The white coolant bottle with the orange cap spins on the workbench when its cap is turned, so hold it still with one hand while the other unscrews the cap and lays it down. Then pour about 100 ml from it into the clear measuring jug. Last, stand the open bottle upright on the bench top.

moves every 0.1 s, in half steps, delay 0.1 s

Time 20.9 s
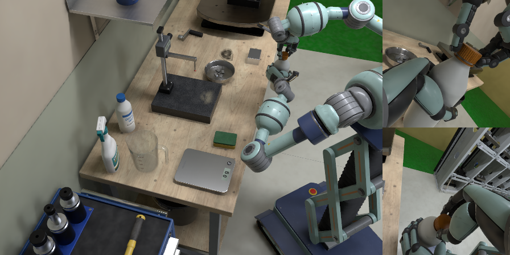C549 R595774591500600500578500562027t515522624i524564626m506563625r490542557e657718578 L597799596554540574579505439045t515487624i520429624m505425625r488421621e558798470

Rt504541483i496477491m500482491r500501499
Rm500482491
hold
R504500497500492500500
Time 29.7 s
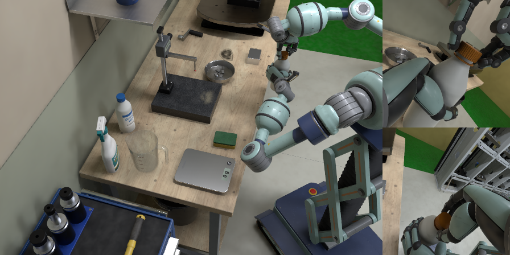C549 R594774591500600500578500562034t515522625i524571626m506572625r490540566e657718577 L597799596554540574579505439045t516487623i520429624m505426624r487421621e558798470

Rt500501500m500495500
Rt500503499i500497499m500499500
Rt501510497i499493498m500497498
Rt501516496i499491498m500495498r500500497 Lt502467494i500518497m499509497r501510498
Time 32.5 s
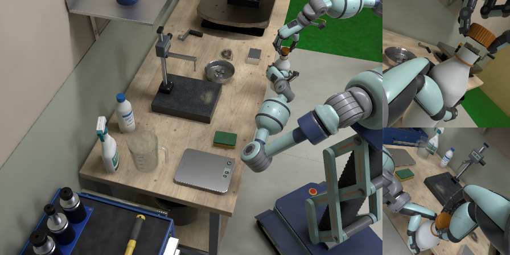C549 R594767590500600500401500489028t515525624i524568626m506567625r490543556e698730612 L597799596554539574579505439045t515487623i521429624m504426624r487421621e558798470

L497498492
L487498486
L471498475500498500500
L448494460500496500500
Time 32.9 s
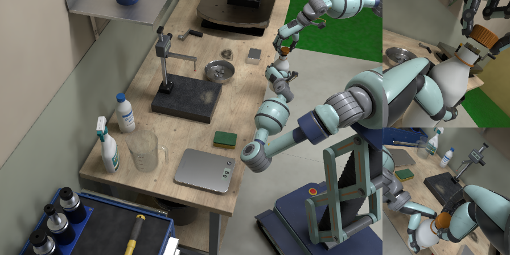C549 R594767591500600500401500489028t515525624i524568626m506567625r490543556e698730612 L596799596554540574579505439045t515487623i521429624m504426624r487421621e557797468

L428486452500492500500e474446456
L418472448500486500500e472436456
L414460448500480500500e477436460
L414456450498478500500e480438465
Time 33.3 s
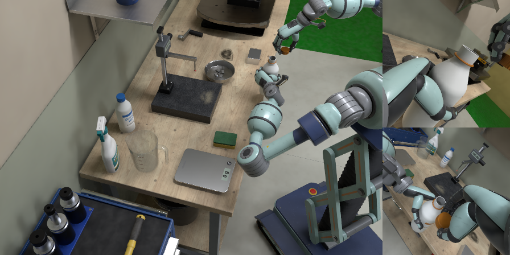C549 R594767590500600500401500489028t515525624i524568626m506567625r490543556e698730613 L581796587549539578583505444045t515487623i521429624m504426624r487421621e552785456

L412454451498476500500e482432469
L409452445500474500500e484420468
L413452444500476502500e487410472
L428462448498478502500t504467494e485394486
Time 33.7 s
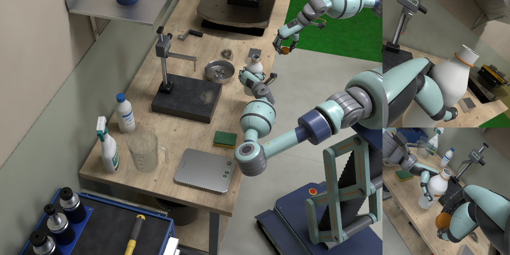C549 R594767590500600500401500489028t515525624i524568626m506567625r490543556e698730612 L561786578536540585591505459045t515487623i521429624m504426624r487421621e548766445

L436466450498480502500
L443468455498484502500
L454474461498486500500e506476489
L461476464500488500500e507520484
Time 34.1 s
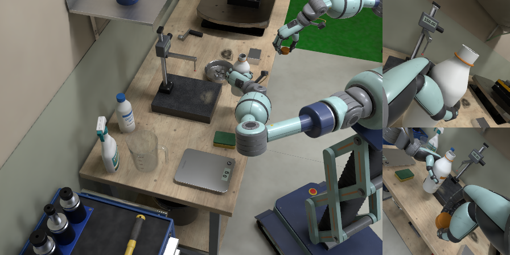C549 R594767590500600500401500489028t515525624i524568626m506567625r490543556e698730613 L546779571523541588596506472045t516488623i521429624m504426624r487421621e546735443

L463478464500488500500e505522483
L463478466500488500500e503516491
L459482463500486500500e504518487
L451480456502484502500e507512482
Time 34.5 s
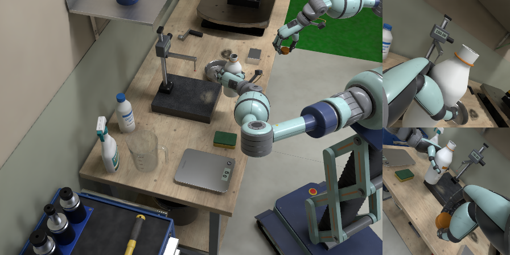C549 R594767590500600500401500489028t515525624i524568626m506567625r490543556e698730613 L538775566516541590598505480045t516488623i521429624m504426624r487421621e549731438

L446478451502484502500e508506488
L438476440500480500500e511504482
L430476429502476498500e514504477
L427478422500474502500t501467494m501509497e513502483
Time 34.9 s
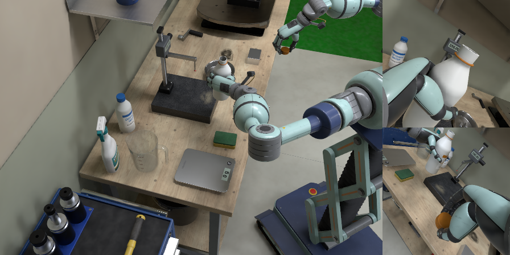C549 R594767591500600500401500489028t515525624i524568626m506567625r490543556e698730613 L526771557505540591599506492045t516488623i521429624m504426624r487421621e555728430

L429482419498474502500e512504486
L431484419500474500500e510504488
L433488419498476500500e508510488
L434492414498476500500e507524484
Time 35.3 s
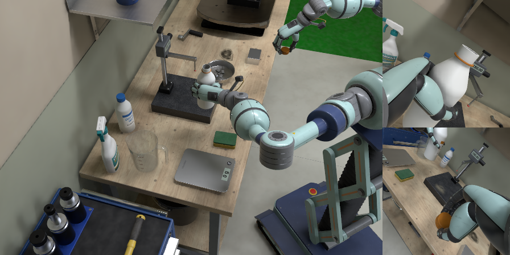C549 R594767590500600500401500489028t515525624i524568626m506567625r490543556e698730612 L507766539486539591599505513045t515488623i521429624m505426624r487421621e562725422

L436492412498476502500e505534485
L436494412498476502500e501534492
L436496414496476503500e495540497
L434498416495476505500e492542499
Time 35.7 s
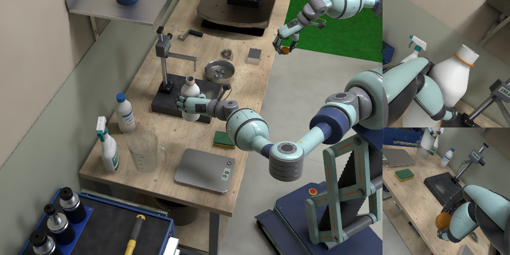C549 R594767590500600500401500489028t515525624i524568626m506567625r490543556e698730613 L491765521469540586595505531045t515488623i521429624m505426624r487421621e568730414

L433500419495478505500e485538507
R502500498 L431502419493478505500
L431502419489480506500
L429510421485482507500
